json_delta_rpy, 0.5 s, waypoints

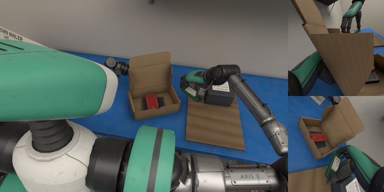R 498 -308 924, 13 -7 -99, 60 80 2, 91, tips 14 -9 124, 21 97 125, 4 98 125, -13 92 121, -28 93 108. L 564 -111 851, -16 -48 -86, -49 80 -36, 50, tips 15 -15 124, 21 -79 125, 4 -79 125, -13 -80 122, -27 -82 109. Base. Camera -81 -216 1513, 65 13 -74, 20 -98 0

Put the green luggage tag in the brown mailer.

{"right": {"position": {"x": -30.8, "y": 65.8, "z": -2.3}, "rotation": {"roll": -0.1, "pitch": 0.2, "yaw": 35.6}, "grip": 0.80, "thumb": {"thumb_x": 0.4, "thumb_y": 14.1, "thumb_z": 3.0}, "index": {"index_x": -0.2, "index_y": -9.6, "index_z": 1.2}, "middle": {"middle_x": 0.0, "middle_y": -4.9, "middle_z": 0.1}, "ring": {"ring_x": 0.0, "ring_y": -0.3, "ring_z": 0.0}, "little": {"little_x": -0.1, "little_y": 0.0, "little_z": 0.0}}, "left": {"position": {"x": -0.2, "y": -0.2, "z": 0.1}, "thumb": {"thumb_x": 0.2, "thumb_y": 0.1, "thumb_z": 0.0}, "index": {"index_x": 0.0, "index_y": -0.1, "index_z": 0.0}, "middle": {"middle_x": 0.3, "middle_y": -0.1, "middle_z": 0.0}, "ring": {"ring_x": 0.1, "ring_y": 0.0, "ring_z": 0.0}, "little": {"little_x": 0.0, "little_y": -0.3, "little_z": 0.0}}}
